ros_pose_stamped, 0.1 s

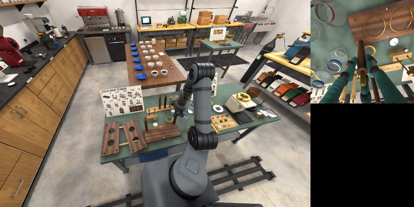R 527 -163 196, 20 -1 -98, -48 87 -11, 29. Base. Camera 19 151 947, 66 -16 -73, -23 -97 0
pose: {position: {x: 0.5275, y: -0.1633, z: 0.1964}, orientation: {x: -0.250, y: 0.963, z: -0.030, w: 0.097}}
gripper: {position: 0.0289}
base: {forward: 0.0000, left: 0.0000, turn_left: 0.000}

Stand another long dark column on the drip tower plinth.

pose: {position: {x: 0.5273, y: -0.1632, z: 0.1895}, orientation: {x: -0.251, y: 0.963, z: -0.029, w: 0.097}}
gripper: {position: 0.0152}
